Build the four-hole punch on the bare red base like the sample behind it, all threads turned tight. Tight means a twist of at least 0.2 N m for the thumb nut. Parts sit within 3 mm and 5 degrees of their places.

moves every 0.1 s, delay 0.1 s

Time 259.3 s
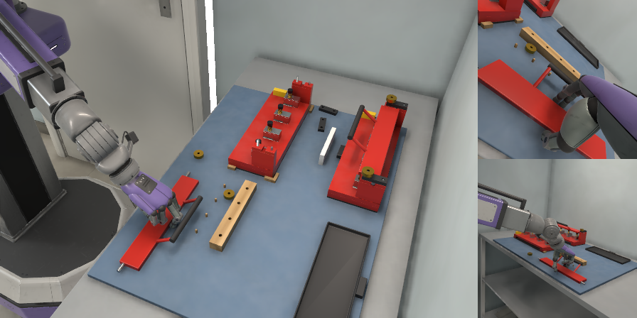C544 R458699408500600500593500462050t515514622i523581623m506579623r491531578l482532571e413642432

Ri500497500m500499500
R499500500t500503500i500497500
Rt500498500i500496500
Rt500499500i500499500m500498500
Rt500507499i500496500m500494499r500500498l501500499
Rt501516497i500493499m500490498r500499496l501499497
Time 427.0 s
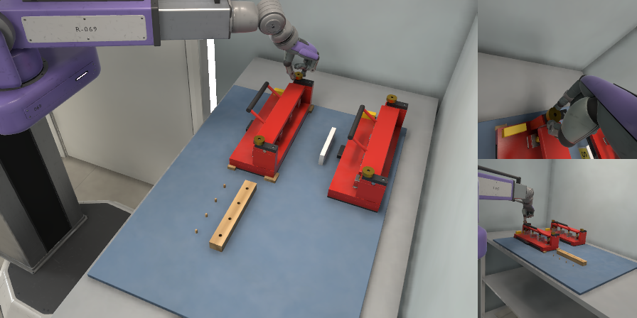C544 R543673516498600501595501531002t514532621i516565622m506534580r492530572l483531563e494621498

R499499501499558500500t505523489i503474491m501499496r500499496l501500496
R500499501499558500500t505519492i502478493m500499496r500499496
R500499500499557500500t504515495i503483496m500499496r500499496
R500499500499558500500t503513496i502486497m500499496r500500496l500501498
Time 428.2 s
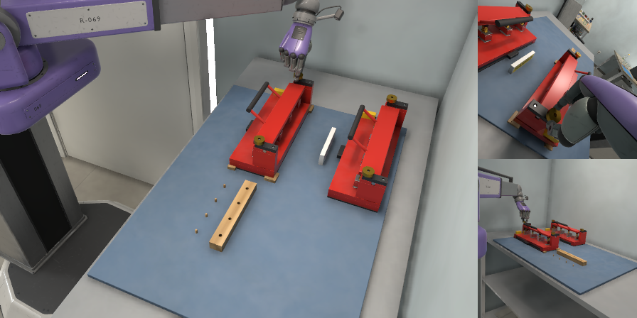C544 R543673516500600500459500409002t514531621i515565622m507532570r492528564l483531556e527622534

R500499500t505521492i503478494
Rt505519493i503481495
Rt502510497i501490498r500500499
Rt499500500i500499500r500500501l500500499
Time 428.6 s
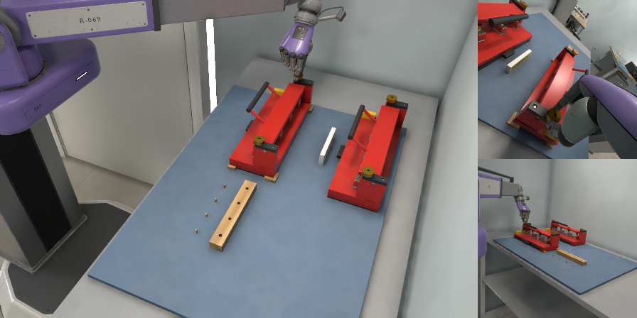C544 R543673516500600501457500410002t515531621i515565623m507532570r492528564l483531556e528622534

R499499499500487500500t500499500i500499500r499500500l500500499
R499499499500465500500t500499500i500500499r500500499l500500501
R499499500500449499500i500501500r500500499l500500501
R498499500500443499500t500499500
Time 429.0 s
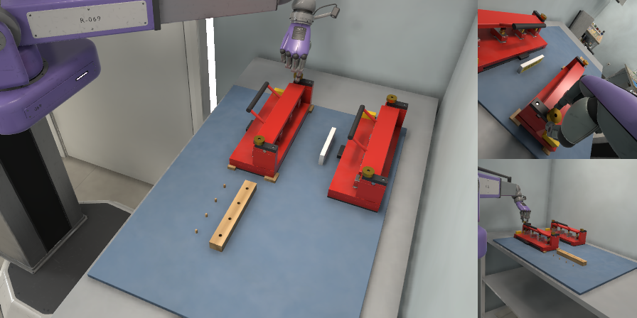C544 R543673516499600501486501401006t515529622i515567623m507532570r492528564l483531556e523622534

R498498499500442499500t499495499i500504500m500500501r500500501
R498498499501442499500t500493500i500506500m500500503r500501506l500500506
R498499499501442499500t500495500i500505500m500502511l500500509
R498499499501442499500i500502500m500501508r499503507l500500510
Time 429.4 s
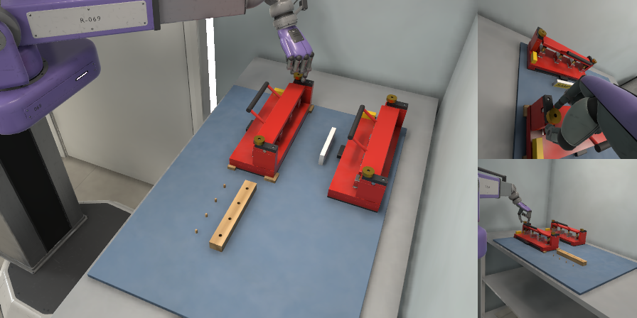C544 R543673516498600501562502421014t514523621i515572623m507532572r492529568l482531559e502621528

R499499499501442498500i500499500m499501508r499502507l500500504
R499499499501442498500i500499500m499501505r499501506l500501502
R499499498501442498500m500501505r500500504l500501502
R499498498501443499500m500501503l500501505
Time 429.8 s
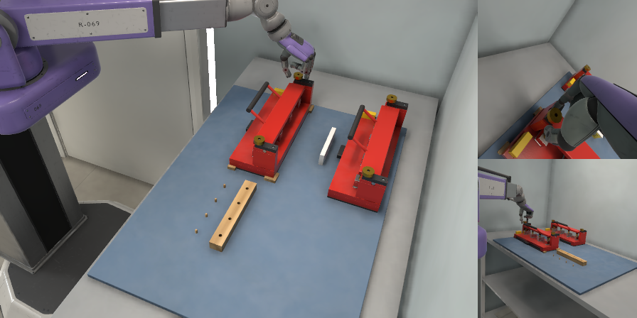C544 R543673516499600500600501492016t514522622i515573623m506534582r491531576l482531566e491621510

R500498498502443499500m500501503
R501499499502442499500m500501502r500501501
R500499499502442499500m500501502
R500499500502442500500m500502501
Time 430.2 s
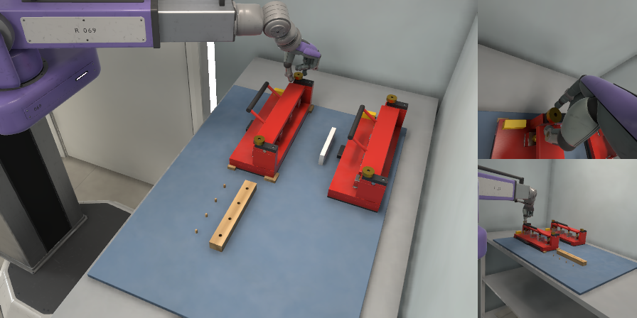C544 R543674516500600499575501566016t514522622i515573623m507535586r492531578l482532570e498621493

R500498500502453500500
R500498499502476500500
hold
hold
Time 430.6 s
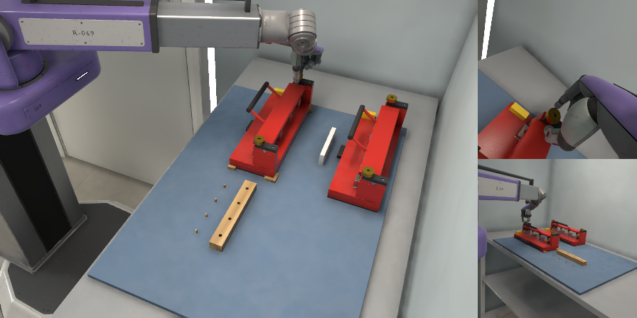C544 R543673516500600501532499595017t514522622i515573623m507536586r492532578l482532570e512622486

hold
Rt501501500i500501500
Rt501504500i500497500
R499498500500501500500
R499498500500502500500t500504500
Rt500503500i500497500
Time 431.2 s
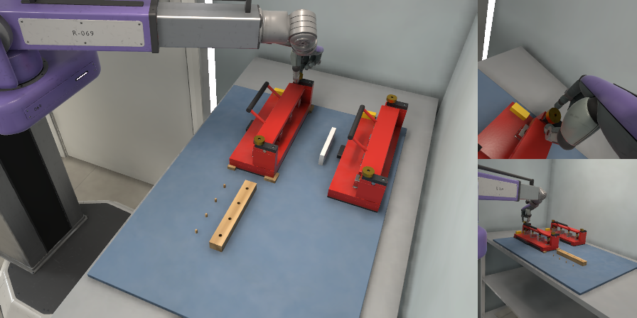C544 R543673516500600501533499594013t515525622i515571623m507537586r492532578l482532570e512622486

R499499500500505500500t500503500i500497500
R498499500500523500500t500503500i500497500
R498499499499544501500t499500500i499500500
R497499500499555500500t501510497i501490498m500499498r500499498l501500499
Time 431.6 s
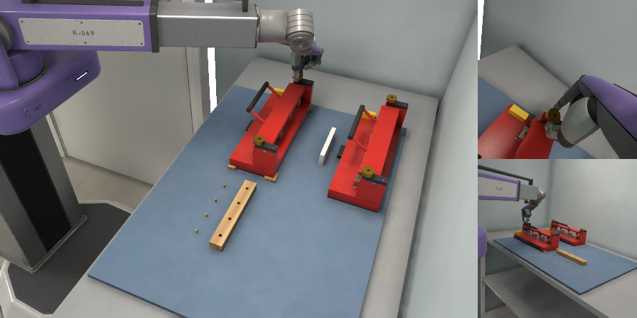C544 R543673516500600501545500589009t515528622i515567623m507537586r492532578l482532570e509622487

R498498500500558500500t503523491i504476493m500498496r500499496l501499497
R498498500500557499500t505533484i507465486m500498496l502499496
R499498500499557499500t505532484i506464485m500498496r500499496l502499496
R499498500499558499500t506534482i507463484m500498496r500499496l502500496
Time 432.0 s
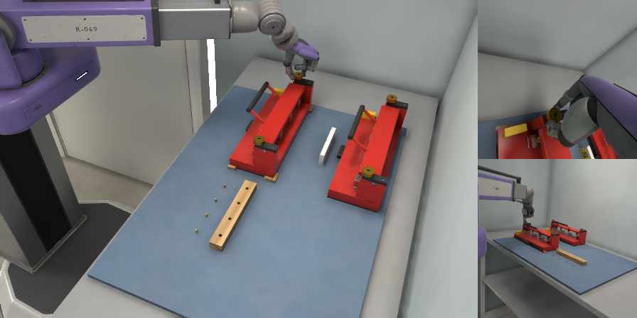C544 R543674516498600501595501531003t514531621i516565622m507535583r492531576l483531567e494621498

R499498500499558500500m500499496r500499496l501499496
R499498500498558500500t507532483i506465485m500499496r500499496l501499496
R499498500498558500500t506529486i505468488m500499496r500499496l500499496
R499498500498557500500t505524489i504474491m500499496r500499496
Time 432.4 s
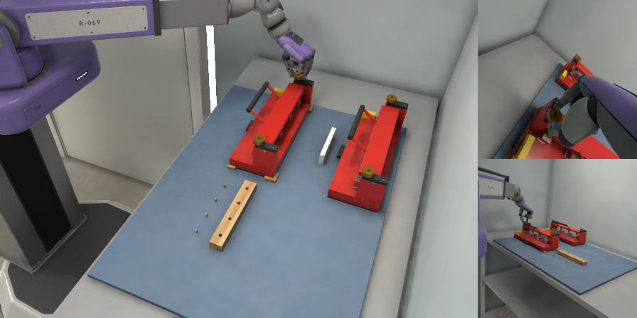C544 R543673516499600502588502452002t514532621i516565622m507533579r492530572l484530562e493621517

R499498500499558501500t505519492i503478493m500499496r500499496l500500498
R500498500499558501500t504515494i502483495m500499496r500499496l501501498
R500498500499558501500t503513496i502486497m500499496r500500496
R500498500499558501500t503516495i502484496m500500497l500501499
